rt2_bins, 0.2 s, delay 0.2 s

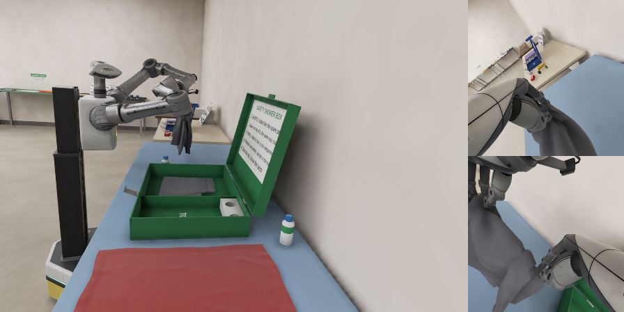R 529 -61 303, -1 0 -100, 100 6 -1, 0, tips 18 48 132, 26 62 136, 4 61 136, -11 54 132. L 575 150 305, 1 0 -100, -20 -98 0, 0, tips 19 -52 131, 26 -65 136, 5 -62 135, -11 -57 132. Base. Camera 147 -1758 557, 38 89 -26, 92 -37 8

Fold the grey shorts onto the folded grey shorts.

0 129 127 147 128 128 128 255 128 128 128 128 128 128 128 128 128 128 128 128 129 128 147 128 128 128 255 128 128 128 128 128 128 128 128 128 128 128 128 128 128 128
